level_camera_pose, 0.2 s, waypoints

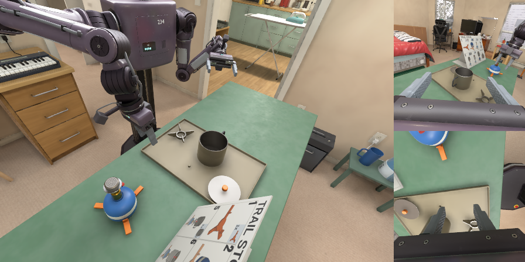R -125 420 416, 22 97 6, -73 13 67, 55. L 144 328 764, 2 14 -99, -100 -6 -3, 110. Base. Camera 575, 6 67 74, 100 -9 0
R469605354522597506427513567055 L536582441502514401400494497110 B500500500

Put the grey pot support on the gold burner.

R471607361526596507408522532055
